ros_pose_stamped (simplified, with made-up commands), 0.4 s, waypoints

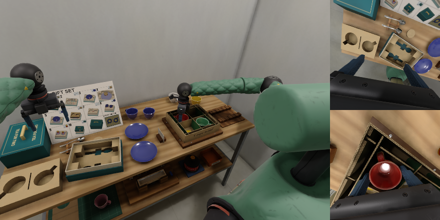R 721 -208 64, 0 0 -100, 67 -75 0, 83. L 735 474 295, 0 0 -100, 0 -100 0, 110. Base. Camera 46 355 755, 68 -43 -59, -52 -85 2
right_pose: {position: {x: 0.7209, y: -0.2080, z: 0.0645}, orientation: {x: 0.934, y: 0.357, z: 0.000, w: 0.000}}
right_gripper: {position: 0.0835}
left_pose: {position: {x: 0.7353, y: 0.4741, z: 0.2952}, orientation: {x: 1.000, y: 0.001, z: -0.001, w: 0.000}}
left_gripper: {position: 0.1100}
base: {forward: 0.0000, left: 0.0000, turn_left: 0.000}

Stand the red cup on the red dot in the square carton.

right_pose: {position: {x: 0.7210, y: -0.2080, z: 0.0647}, orientation: {x: 0.934, y: 0.357, z: 0.000, w: 0.000}}
right_gripper: {position: 0.0985}
left_pose: {position: {x: 0.7350, y: 0.4742, z: 0.2954}, orientation: {x: 1.000, y: 0.001, z: 0.000, w: 0.000}}
